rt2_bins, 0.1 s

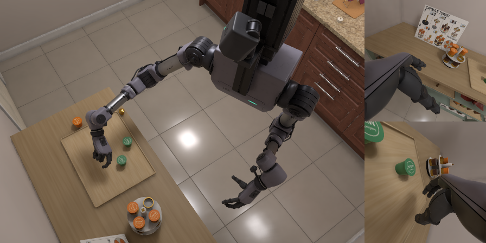R 523 -473 87, 61 -8 -79, 13 99 0, 57, tips 15 11 125, 24 83 125, 5 83 126, -11 40 66, -27 38 59. L 357 144 208, -2 -72 -69, -95 -20 23, 96, tips 15 12 123, 26 -105 124, 5 -106 125, -16 -106 122, -40 -102 103. Base. Camera 874 189 1614, -43 -25 -87, -53 85 2

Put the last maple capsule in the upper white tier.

0 128 128 128 128 128 128 104 128 128 128 128 128 128 128 128 128 128 128 128 128 128 128 128 128 128 128 128 128 0 128 128 128 128 128 128 128 128 128 128 128 128 128 128 128 124 106 122
